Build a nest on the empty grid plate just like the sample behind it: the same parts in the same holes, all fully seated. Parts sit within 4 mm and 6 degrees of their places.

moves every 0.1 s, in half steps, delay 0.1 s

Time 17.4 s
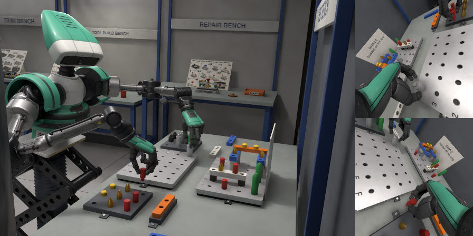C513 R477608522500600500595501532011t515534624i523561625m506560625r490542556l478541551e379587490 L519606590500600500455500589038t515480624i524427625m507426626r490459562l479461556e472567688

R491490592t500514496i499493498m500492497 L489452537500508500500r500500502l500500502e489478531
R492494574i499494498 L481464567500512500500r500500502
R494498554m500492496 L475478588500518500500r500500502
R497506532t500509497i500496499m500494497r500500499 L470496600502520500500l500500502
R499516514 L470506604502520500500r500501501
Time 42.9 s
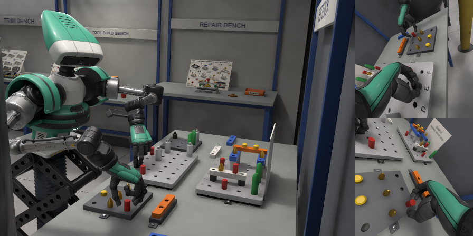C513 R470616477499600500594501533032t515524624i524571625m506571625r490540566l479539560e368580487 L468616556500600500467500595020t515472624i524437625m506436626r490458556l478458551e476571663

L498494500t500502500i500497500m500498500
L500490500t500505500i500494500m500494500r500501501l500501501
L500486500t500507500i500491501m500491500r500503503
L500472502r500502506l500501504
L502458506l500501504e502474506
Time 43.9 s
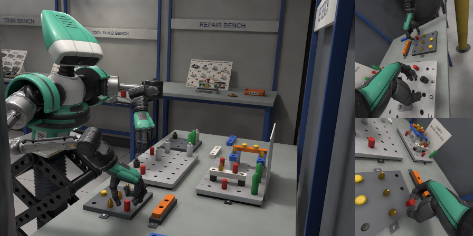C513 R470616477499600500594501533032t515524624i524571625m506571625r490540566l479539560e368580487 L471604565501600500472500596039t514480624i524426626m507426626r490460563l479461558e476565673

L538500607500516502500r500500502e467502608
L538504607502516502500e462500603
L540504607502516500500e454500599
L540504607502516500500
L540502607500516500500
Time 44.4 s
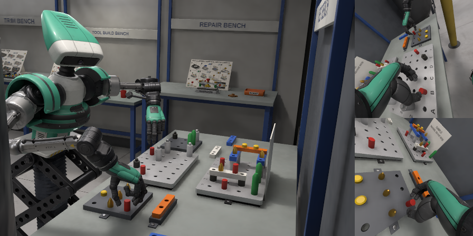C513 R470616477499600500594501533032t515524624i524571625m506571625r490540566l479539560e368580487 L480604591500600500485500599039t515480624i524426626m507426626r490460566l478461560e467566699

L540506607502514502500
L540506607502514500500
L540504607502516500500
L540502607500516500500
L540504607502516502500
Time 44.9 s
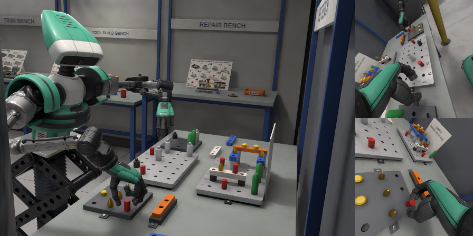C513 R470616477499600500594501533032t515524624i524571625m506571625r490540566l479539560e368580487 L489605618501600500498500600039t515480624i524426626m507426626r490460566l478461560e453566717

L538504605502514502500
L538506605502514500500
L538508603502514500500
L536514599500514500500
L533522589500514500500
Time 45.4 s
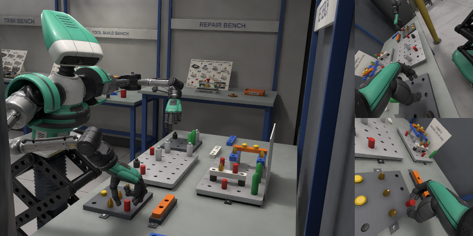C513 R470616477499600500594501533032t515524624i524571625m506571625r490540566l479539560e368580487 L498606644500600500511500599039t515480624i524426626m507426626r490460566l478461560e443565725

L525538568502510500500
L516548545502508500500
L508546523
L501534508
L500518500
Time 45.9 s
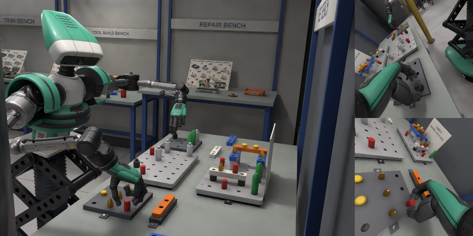C513 R470616477499600500594501533032t515524624i524571625m506571625r490540566l479539560e368580487 L504615660500600499519501598039t515480624i524426626m507426626r490460566l478461560e441565726

hold
hold
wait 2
L500504500t500497500i500504500m500503500
L502508500t500492500i500509500m500509500
L502508500t500488500i500512500m500513500
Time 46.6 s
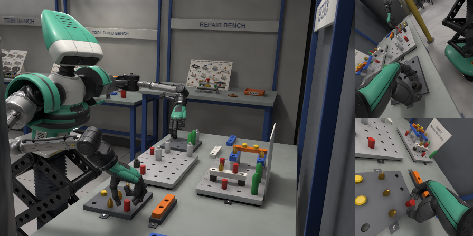C513 R470616477499600500594501533032t515524624i524571625m506571625r490540566l479539560e368580487 L504618660500600500519500598038t515480624i524427626m507426626r490460566l478461560e441566726

L502504500i500506500m500506500
L500502500t500496500i500505499m500505499
Lt501498499i499503499
Lt501492497i499506498m499506497r500499498l500500498
L500498500t502485495i498508498m499508497r500500497l501500497
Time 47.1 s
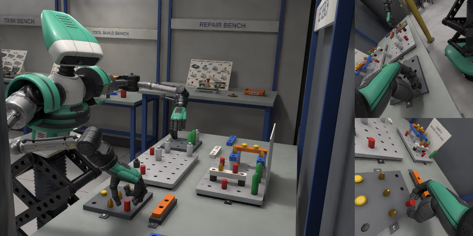C513 R470616477499600500594501533032t515524624i524571625m506571625r490540566l479539560e368580487 L504619660500600500519500598019t515471624i524437625m507436626r490460566l478461559e441566726

L500490500t502484495r500500497
L500476500t501484495i499508497m500508497r500500497l501499497
L498460500i499509497r500500497
L498450496r500500497l500500498
L496442474500496500500i498508498r500500497l500500498
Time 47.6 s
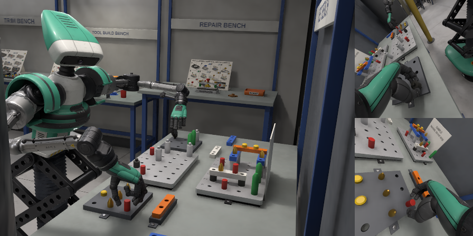C513 R470616477499600500594501533032t515524624i524571625m506571625r490540566l479539560e368580487 L504615660500600500519500598017t515470624i524438625m506437625r490460561l479460555e441565726

L492440447500492500500e519488489
L488448419500490502500r500499497l500499498
L486462401500488500500
L485474390500486500500
L485480388500484500500r500499499l500499499
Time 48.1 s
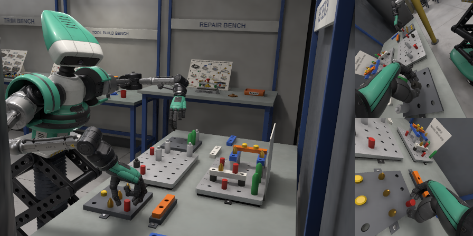C513 R470616477499600500594501533032t515524624i524571625m506571625r490540566l479539560e368580487 L502603645500600500513500599017t515470624i523438625m506437625r490459557l479459552e446564723

L485482388498484500500
L485482388498484500500
L485482388498486500500r499499499l500500499e550496446
L485482388498486500500e551492438
L485484388498486498500e550490432
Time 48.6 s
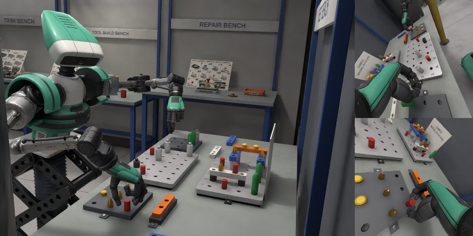C513 R470616477499600500594501533032t515524624i524571625m506571625r490540566l479539560e368580487 L499598617499600500499500600017t515470624i523438625m506437625r490458556l478458551e459565711

L485484388500484498500
L485484388500484500500
L485484390498484500500
L484488392498486500500
L484492392498486498500e529482412
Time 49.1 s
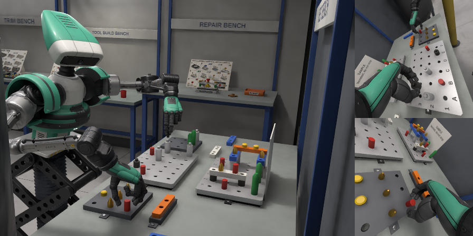C513 R470616477499600500594501533032t515524624i524571625m506571625r490540566l479539560e368580487 L495594587500600500485500599017t515470624i523438625m506437625r490458556l478458551e472562688

L486498395500486498500e523480410
L488502397500486498500t500485495i499508497r500499500e517484409
L488512403500486500500e511492411
L489522407498486500500
L491536417498488498500
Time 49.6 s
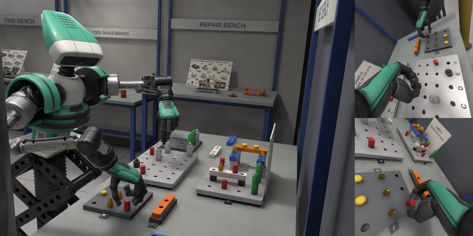C513 R470616477499600500594501533032t515524624i524571625m506571625r490540566l479539560e368580487 L492594563499600501475499597017t514470624i524439625m506437625r490457556l478458551e477559669

L492550429498490498500
L494562453
L498566474500496500500
L503556492
L500538498
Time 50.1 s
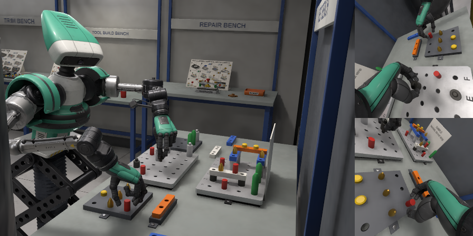C513 R470616477499600500594501533032t515524624i524571625m506571625r490540566l479539560e368580487 L490606548500600501468499595017t514470623i524439625m506437625r490457556l478458551e476563655

L502518502e500502504
hold
L500500502
hold
hold
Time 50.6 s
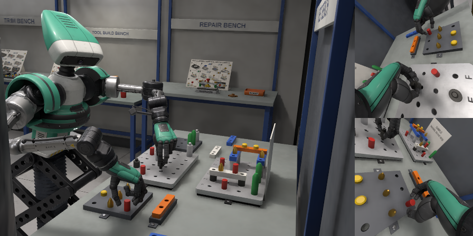C513 R470616477499600500594501533032t515524624i524571625m506571625r490540566l479539560e368580487 L491612547500600500468500595017t514470623i524439625m506437625r490457556l478458551e476565655

L500502500498500498500
L500506498
L500512498
L500514498
L500516500t502485496
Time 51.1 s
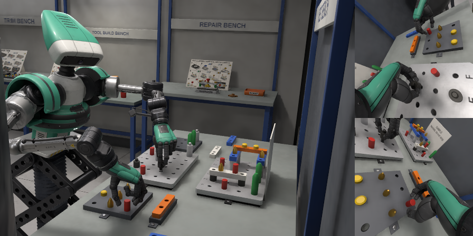C513 R470616477499600500594501533032t515524624i524571625m506571625r490540566l479539560e368580487 L491614547501600500467500595017t514470623i524439625m506437625r490457556l478458551e476566655

L500514500
L500512502
L500510500
hold
L500502500
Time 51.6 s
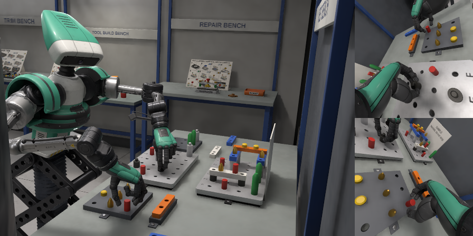C513 R470616477499600500594501533032t515524624i524571625m506571625r490540566l479539560e368580487 L491617547501600500467501595017t514470624i524439625m506437625r490457556l478458551e476568655

hold
hold
Lt502488497i499505499m500506498
L500498500t501496499i500502499m500502499
L500496500t500501500i500499500m500499500
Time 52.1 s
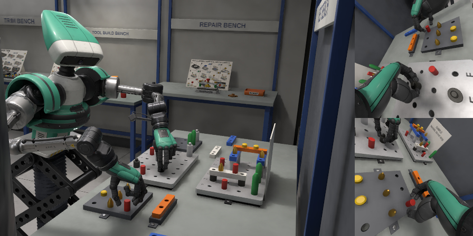C513 R470616477499600500594501533032t515524624i524571625m506571625r490540566l479539560e368580487 L491617547501600500468501595017t514470624i524439625m506437625r490457556l478458551e476568655

Li500499500m500499500
L498494500t500502500i500498500m500498500
L498494502t500502500i500498500m500498500
L498492502t500506500i500493500m500494500r500501501l500501501
L500488502t500511500i500488500m500489500r500500503
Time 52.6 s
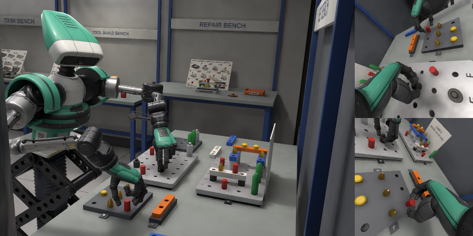C513 R470616477499600500594501533032t515524624i524571625m506571625r490540566l479539560e368580487 L491616547501600500468501595022t514473624i524436625m506435625r490457556l478458551e476567655

L500470500t501514500i500484500m500485500r500502506l501502505
L504454502500498500500m500489500r500501503l501501504
L517440519498492500500r500503504l501502504
L535438543500484500500r500502504l501501504e503468534
L553448564500478500500e504470552
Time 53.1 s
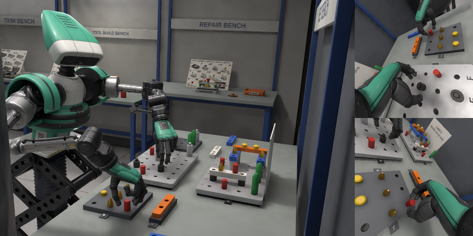C513 R470616477499600500594501533032t515524624i524571625m506571625r490540566l479539560e368580487 L492608548501600499465501594053t515487624i524419625m506419625r490459561l478461555e476564656

L566466575500472500500l500499503e501478558
L572484584500470502500r500499501
L574490584500470502500r500499501
L571498586502470500500
L571502586502470500500
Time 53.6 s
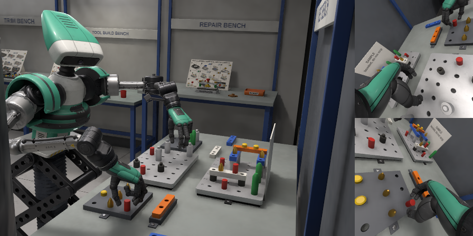C513 R470616477499600500594501533032t515524624i524571625m506571625r490540566l479539560e368580487 L509600569500600499443501582055t515488624i524419625m506418625r490460565l478461560e476560674

L571502586502468500500e490496551
L574502584500468500500e490494545
L574500584500470500500e489494543
L572504584500470500500
L570504582502470500500
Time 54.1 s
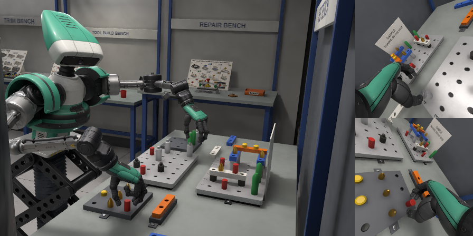C513 R470616477499600500594501533032t515524624i524571625m506571625r490540566l479539560e368580487 L525601588500600499425500566055t515488624i524419625m506418625r490460566l478461560e474560683

L568510582502470500500
L566516577500472500500
L562522573500472500500
L559534569500474500500e495506514
L551542560500478500500
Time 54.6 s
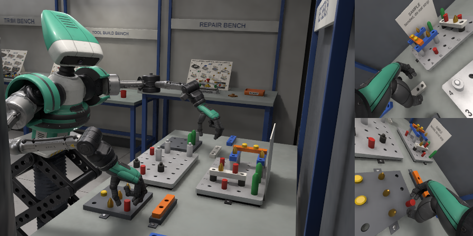C513 R470616477499600500594501533032t515524624i524571625m506571625r490540566l479539560e368580487 L542604608500600500411500545055t515488624i524419625m506418625r490460566l478461560e472561690

L537554545500484498500
L522558528502490498500
L511550513
L504534502
L500518500
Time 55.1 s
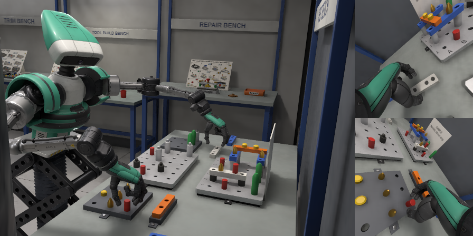C513 R470616477499600500594501533032t515524624i524571625m506571625r490540566l479539560e368580487 L551616618500600500406500534055t515488624i524419625m506418625r490460566l478461560e471565691

hold
hold
hold
L498508498t500494500i499506500m500506500
L498518498t500488500i499511500m500511500
L498528498t500488500i500512500m500512500
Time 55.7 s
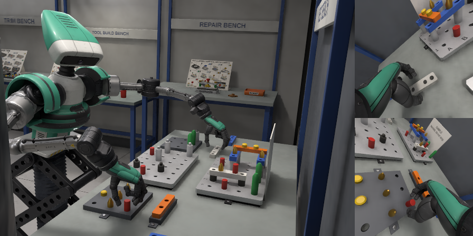C513 R470616477499600500594501533032t515524624i524571625m506571625r490540566l479539560e368580487 L551619618500600501406500534053t515487624i524420625m506420625r490460566l478461560e471566691

L500526500t500490500i500512500m500512500
L500520500t500491500i500505500m500505500
L500510500t500498500i500505500m500505500
Lt500501500i500501500m500502499
Lt501494498i499505499m500505498r500500499l500500498
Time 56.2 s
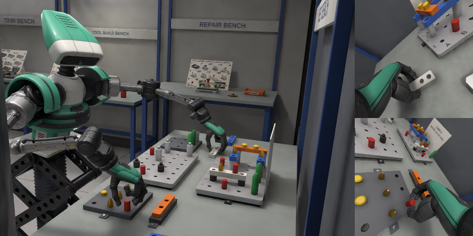C513 R470616477499600500594501533032t515524624i524571625m506571625r490540566l479539560e368580487 L551625618500600500406500534026t515475624i524434626m506434626r490460566l478461560e471569690

Lt501486496i499507498m500507497r500500497
Lt502484496i499507498l501500497
Lt501484496i499508498m499508498r500500497
Lr500500497l501499498
Ll501500498
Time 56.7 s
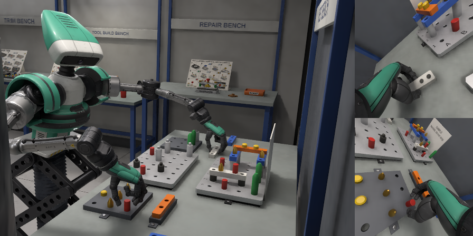C513 R470616477499600500594501533032t515524624i524571625m506571625r490540566l479539560e368580487 L551625618500600501406500534023t515474624i523435625m506435625r490460563l479460557e471569690

Lm500508497r500500497l500500498
hold
L500486500r500499497l500500498
L498464500
L491436491498504500500r500499498l500499498e500472506
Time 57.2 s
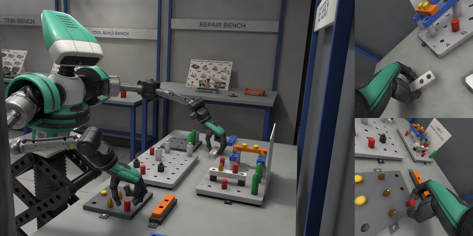C513 R470616477499600500594501533032t515524624i524571625m506571625r490540566l479539560e368580487 L551623618500600501406500534023t515474624i523436625m506436625r490459558l479460553e471568690

L476416478500514500500e500464506
L459412463500526500500
L444426449500534500500r500499499l500499499
L436444443500538502500
L434458441500540502500
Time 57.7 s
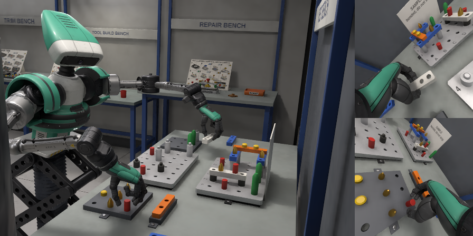C513 R470616477499600500594501533032t515524624i524571625m506571625r490540566l479539560e368580487 L542605610501600500413501550023t515474624i523436625m506436625r490458557l478459552e471562692

L435468439500542500500r499499499
L434476441500542500500e505492488
L434480441500542500500e505492484
L434482441500542502500e508494479
L434486441500540502500
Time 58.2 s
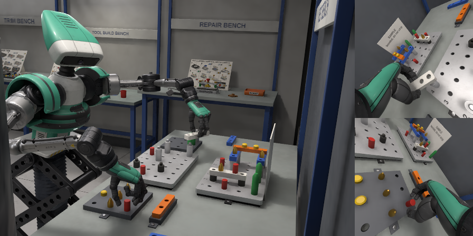C513 R470616477499600500594501533032t515524624i524571625m506571625r490540566l479539560e368580487 L526598595501600500437500577023t515474624i523436625m506436625r490457556l478458551e472560689

L434490443500540500500
L434490441500540500500
L434490441500540500500
L433492440500542502500
L434492441498542502500e509500459
